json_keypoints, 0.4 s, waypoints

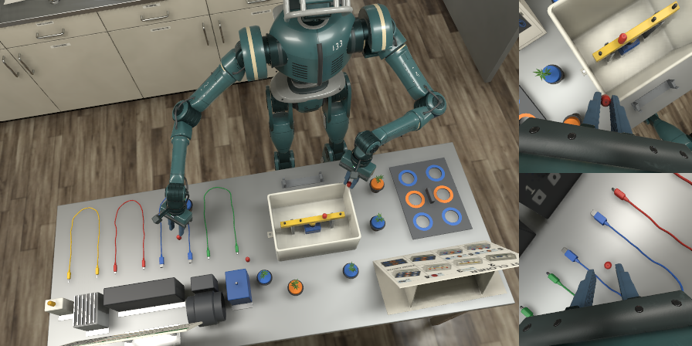R 494 -604 79, 28 -24 -93, -64 -77 1, 34. L 474 48 183, 20 -23 -95, -72 -70 1, 16. Base. Camera 1085 -251 1617, -44 -1 -90, 15 98 -8
{"right": {"points": [460.5, -574.8, 190.7, 511.1, -583.3, 78.9, 476.8, -624.7, 79.4]}, "left": {"points": [449.0, 75.0, 297.6, 460.7, 35.0, 183.6, 486.6, 60.3, 183.1]}, "base": [0.0, 0.0, 0.000]}

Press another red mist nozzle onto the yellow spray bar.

{"right": {"points": [460.1, -574.6, 190.3, 510.7, -583.0, 78.5, 476.4, -624.4, 79.0]}, "left": {"points": [524.3, 36.0, 276.9, 539.2, -0.4, 163.1, 555.0, 12.2, 162.9]}, "base": [0.2, -0.4, 0.000]}
